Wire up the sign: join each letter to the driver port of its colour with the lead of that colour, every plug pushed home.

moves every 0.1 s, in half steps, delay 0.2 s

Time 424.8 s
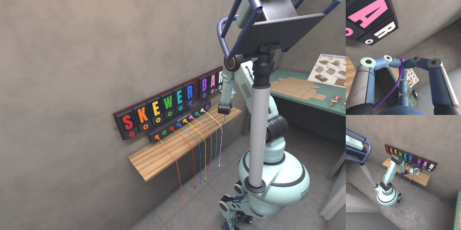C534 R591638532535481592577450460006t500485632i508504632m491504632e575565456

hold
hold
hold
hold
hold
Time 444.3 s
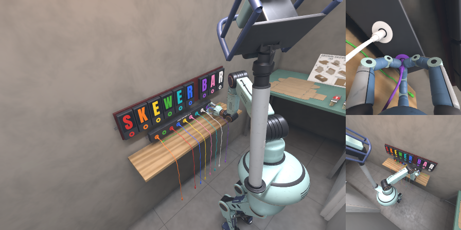C534 R559698559441509580567450555007t500486632i510502632m491505632e592607490

hold
hold
hold
hold
hold
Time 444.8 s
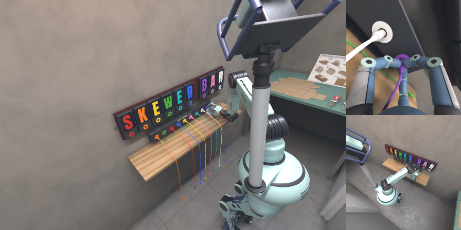C534 R559698559441509580567450555007t500486632i510502632m491505632e592607490

hold
hold
hold
hold
Rt500523480i470487464m528483464
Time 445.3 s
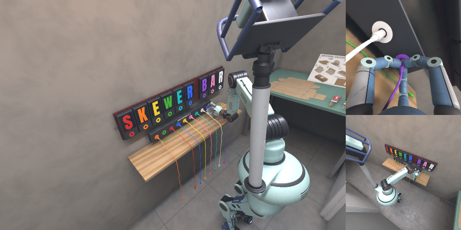C534 R559698559441509580567450555007t500486632i510502632m491505632e592607490

hold
hold
hold
hold
hold
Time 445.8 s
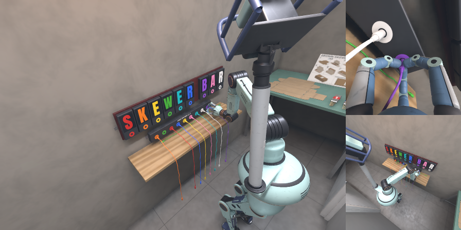C534 R559698559441509580567450555007t500486632i510502632m491505632e592607490

hold
hold
hold
hold
hold
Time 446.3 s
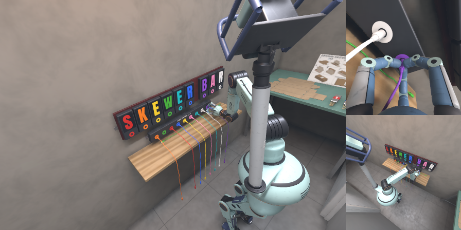C534 R559698559441509580567450555007t500486632i510502632m491505632e592607490

hold
hold
hold
hold
hold
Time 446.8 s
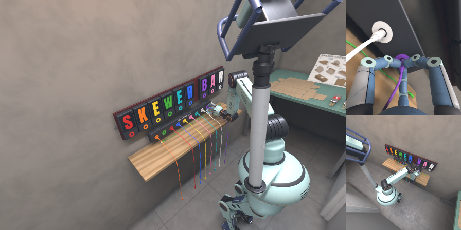C534 R559698559441509580567450555007t500486632i510502632m491505632e592607490

hold
hold
hold
hold
hold
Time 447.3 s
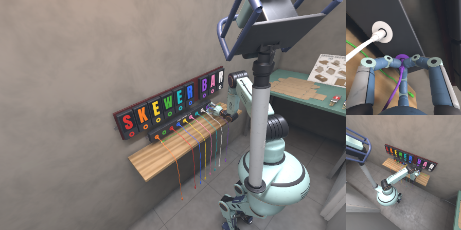C534 R559698559441509580567450555007t500486632i510502632m491505632e592607490

hold
hold
Rt500513491i481492484m517489484
Rt500500501i499500500m501500500
Rt500498500i502501500m499501500
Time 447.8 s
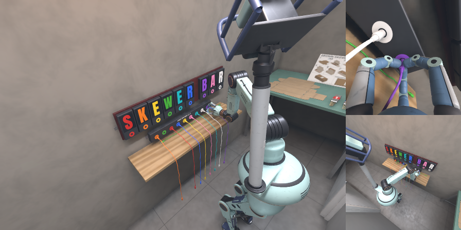C534 R559698559441509580567450555007t500486632i510502632m491505632e592607490

Rt500496500i504502500m496502500
Rt500490500i510507500m489506500
Rt500480501i519514503m478512502
Rt500479509i525518514m472516514
Rt500468513i529519513m472516512
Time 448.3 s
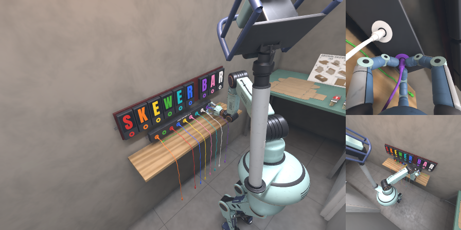C534 R559698559441509580567450555017t500481633i514504632m487508632e592607490

Rt500467511i533520509m469518509
Rt500463505i545527503m467519503
Rt500474501i546528497
Rt500485499i543527491m488507499
Ri510507495
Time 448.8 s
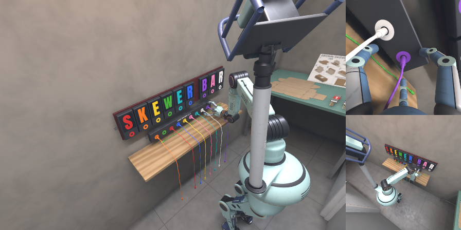C534 R561699557441509580567450555106t500433648i542523647m441534648e592608490

Ri494497503
Ri491494505
Ri494496503
R503500496
R510500488
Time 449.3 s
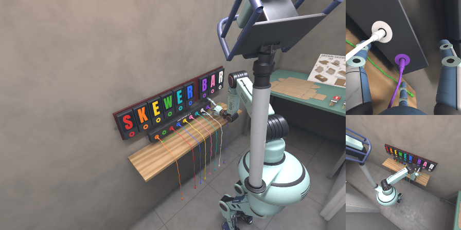C534 R559698559441509580567450555142t500418646i573542646m429541647e592607490

R521494473
R533486461
R538468458
R533448463501500496500
R529438472500500490500
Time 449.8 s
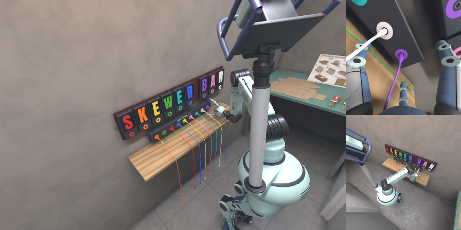C534 R565696552441510580567450555142t500418646i571541646m429541647e595605490

R527446484501500482500
R525460498500500474500
R521472508502502466500
R521476510502500462500
R521478510500500464500
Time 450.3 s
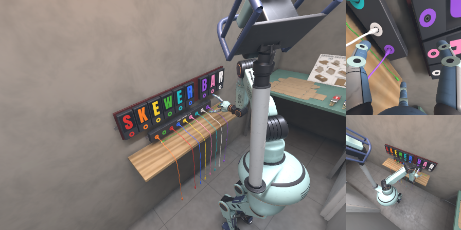C534 R572683547444519581558439554142t500418646i571541646m429541647e600587482

R522480512500500464500
R520480512500500462500
R518484511502500462500
R516490511504500462500
R512498510506500464500
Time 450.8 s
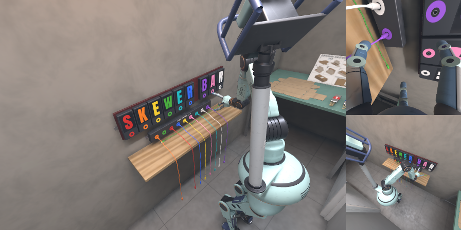C534 R578678550453535581535423553142t500418646i571541646m429541647e599574472

R510504512506502464500
R508508512506502463500
R509508510506500463500
R509508510504500464500
R510508512504500464500
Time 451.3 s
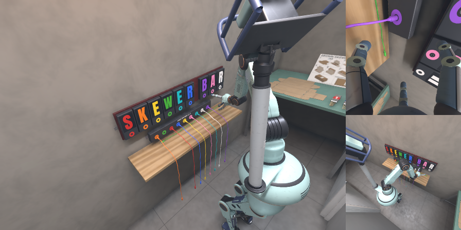C534 R582678553468545584503412548142t500418646i571541646m429541647e596570468

R508508512502500464500
R508510512500498462500
R510508514498498461500
R514510514498498463500
R518510515498496465500
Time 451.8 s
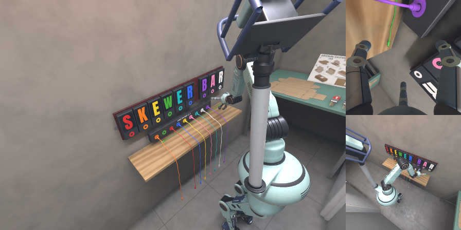C534 R585681557485552584471416546142t500418646i571541646m429541647e593569467

R523510520500496464500
R530510525500496462500
R536510528502496464500
R540510529502494462500
R540512529502494462500
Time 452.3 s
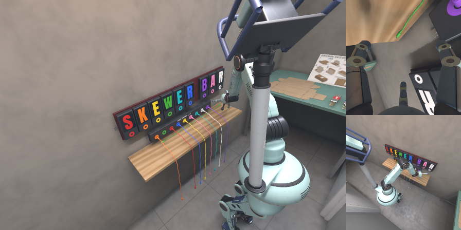C534 R591684561499555583445430545142t500418646i571541646m429541647e591571469

R538510529500496464500
R540510529500496464500
R538510529498496463500
R536510526498498465500
R531508523497498471500
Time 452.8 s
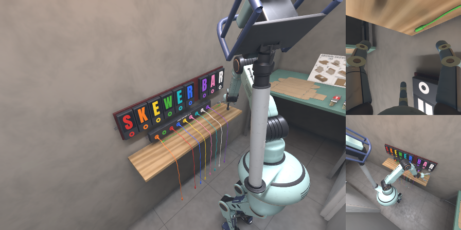C534 R603687570514552584420455541142t500418646i571541646m429541647e592577474

R522506516497498479500
R511502508500500488500
hold
R500500500
hold
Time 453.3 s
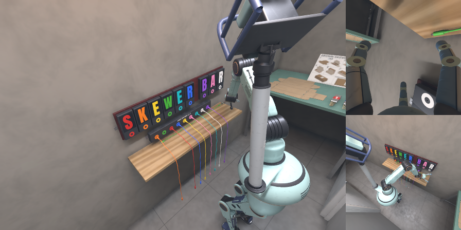C534 R610688575524550584413474541142t500418646i571541646m429541647e593582478

hold
R491510515
R483522530
R476530547
R473532554498500500500
R475528551
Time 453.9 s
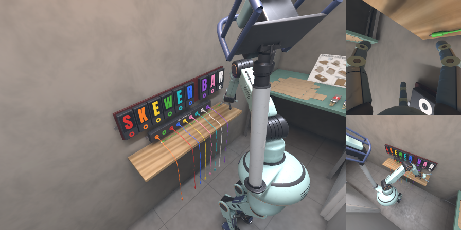C534 R608691578524550584413473541142t500418646i571541646m429541647e592585480

R483522544
R495520528
R504520513
R511512498
R514506486
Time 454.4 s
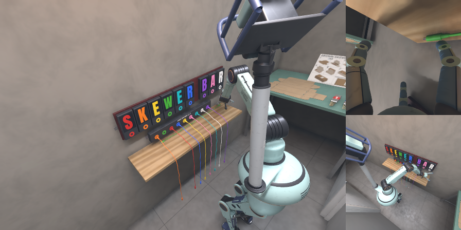C534 R603698590524550583413474541142t500418646i571541646m429541647e590596486

R518500479
R520500475
R520502475i500499500
R520500475
R520500475
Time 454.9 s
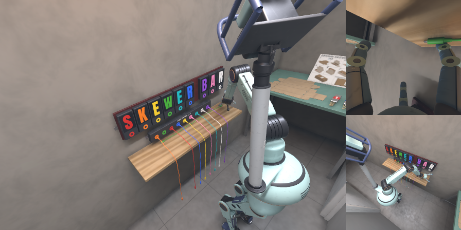C534 R608700586524550583413474541142t500418646i571542646m429541647e592596485

R520498477
R515490480
R511478484
R511468482
R514464478
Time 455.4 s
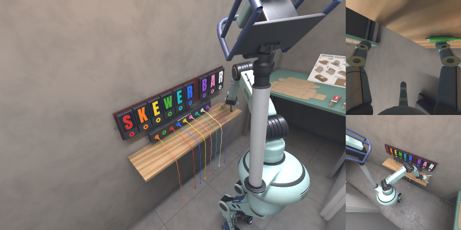C534 R612698580524550583413474541142t500418647i571541647m429541647e594592484

R518468477
R520476477
R513486486
hold
R500500500
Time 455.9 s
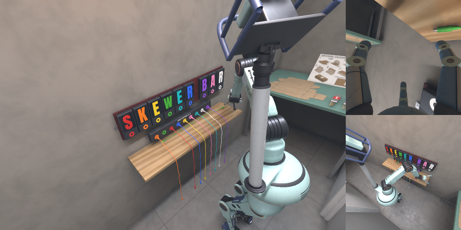C534 R616690574524550583413474541142t500418647i571541647m429541647e596583479

hold
Rt500506500i495497500m505497500
R500500500501502504500t500512500i489494500m510494500
R500500500500506512500t500512500i490494500
R502500500499510520500t500509500i490495500m509495499
R502498500500514526500t500506500i490495500m509495500
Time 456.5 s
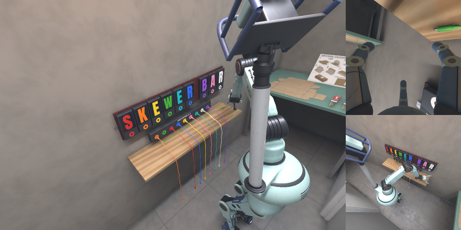C534 R617690573524551583414471542129t500427647i563536647m437536647e597582479

R500500500499516530500t500505500i490495500m509495500
R500500500499518532500t500505500i491494500m510494500
R500500500499520532500t500507500i490494500m509495500
R500500500499520532500t500508500i490494500m510495500
R500500500497520532500t500508500i490494499m510494500
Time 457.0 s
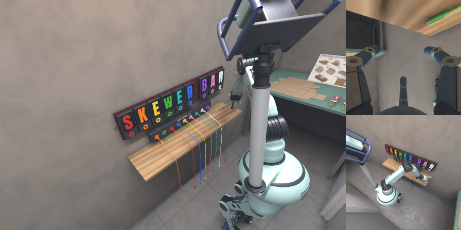C534 R617690573521557579432451554101t500437647i549528647m451528647e598581477

R500500500497520532500t500508500i490494494m510494496
R502500500499522530500t500508500i490494490m510494492
R502500500497522530500t500508500i489494488m511494487
R500500500497522530500t500511494i490495491m510494489
R500500500497522530500t500512491i491495495m509495494
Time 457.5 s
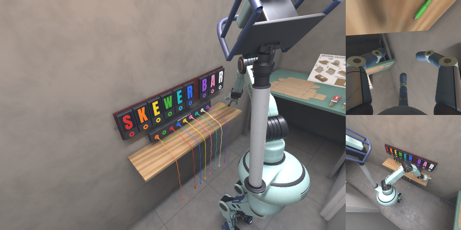C534 R617690573519564575458436565071t500449647i533519641m465520643e599579476

R500500500497522530500t500512489i492495499m509495498
R500500500497524530500t500512491i495497500
R500500500495524528500t500509495i496497500m505497500
R502498500495524528500t500507498i496498500m504497500
R502498500495526528500t500505499m503498500
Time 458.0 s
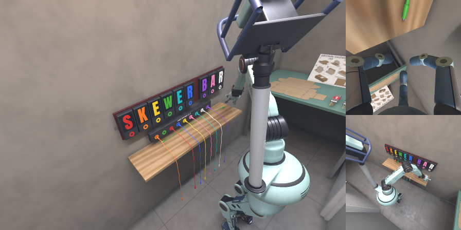C534 R617691573515571568496431573035t500470634i520512633m480512633e600578476

R500500500495526528500t500505500
R498500502495526528500t500506500
R500500502493526527500t500505498i496497497m504498497
R500500500494526525500t500503500i500500499m501500500
R500500500494528523500t500501500i501500500m499500500
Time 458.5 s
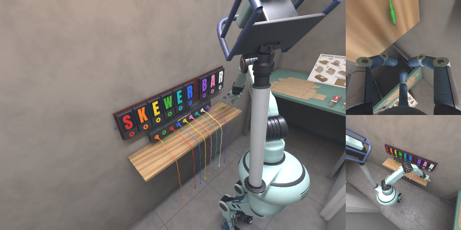C534 R617691573511578562531438572024t500479633i516510633m483509633e601578475

R500498502494530523500m498501501
R500500502492530521500
R500500502492530521500
R500500500493528519500
R500498500496518513500
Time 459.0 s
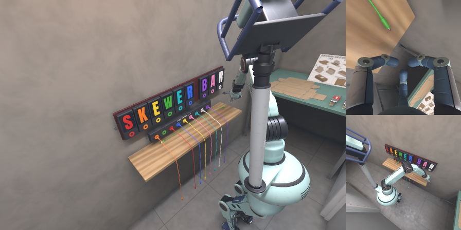C534 R617691573509583555559451564022t500481633i516509632m483509632e602578476

hold
hold
hold
R500500500497514508500
R500500500493528515500
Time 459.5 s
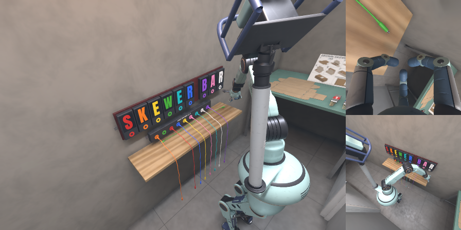C534 R617691573508586551572460556022t500481633i517509632m483509632e603579476

R500500502493534517500
R500500502493534517500
R500500500493534515500
R500500500493534515500
R500500500493534515500
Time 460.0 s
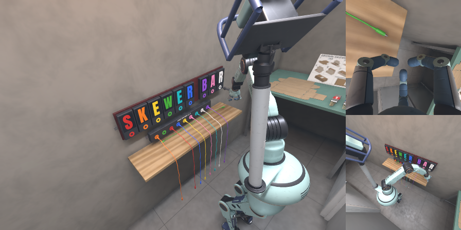C534 R617691573508589544589473537022t500481633i517509632m483509632e603580477

R500500502492534513500
R500500502492536511500
R498500502494536509500
R498500500494536509500
R498500502494536509500
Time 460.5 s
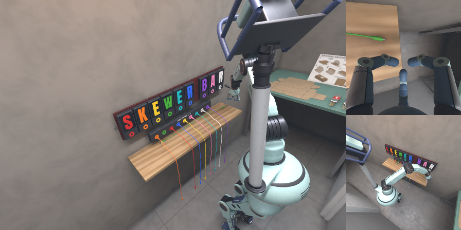C534 R617691573511593535599486506022t500481633i517509632m483509632e602583479

R495502503494536509500
R491506503494536509500
R485510504492536509500
R479510505492534511500
R477512504492534513500
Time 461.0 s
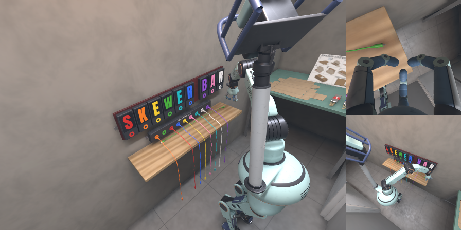C534 R615692573513596525596495473022t500481633i517509632m483509632e602587482

R477514504494534513500
R475514504492534511500
R475514506492536511500
R475514506492536509500
R477514506492536509500
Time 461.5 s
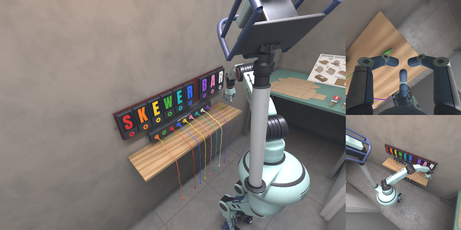C534 R609695574509598515584501445022t500481633i517509632m483509632e600595486

R477514504492534509500
R475516504490534509500
R475514504490534509500
R479512505493532507500
R483510503495524505500
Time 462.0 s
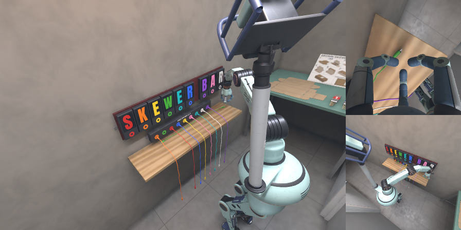C534 R602699575504600504558501419022t500481633i517509632m483509632e599605490

R489506502497514504500
R496504501498508502500
hold
hold
hold
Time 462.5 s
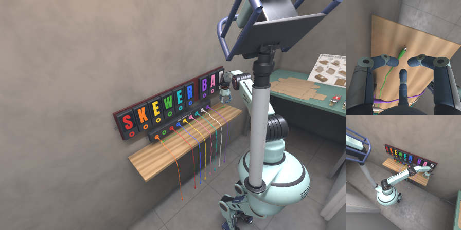C534 R598701576500600500544500410022t500481633i517509632m483509632e599612492

R500512500
R500526500500502500500
R498544500500504502500
R498552500
R500546500502502500500
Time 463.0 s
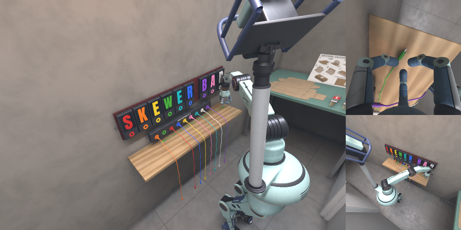C534 R598705575500600500543500409022t500481633i517509632m483509632e599614493

R500536500
R500522500
R500512500
hold
hold
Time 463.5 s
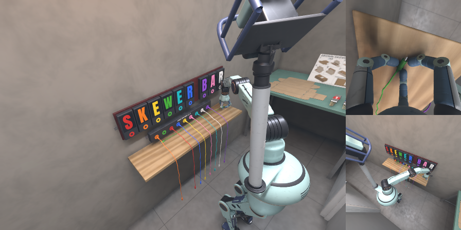C534 R598715575500600500541500409022t500481633i517509632m483509632e599620494

R500502500t500505500i496498500m504498500
hold
Rt500505500i496498500m504498500
Rt500500499i499500500m501499500
R500504500t500502498i497498498m503498498
R500502500t500503497i496497496m505497496
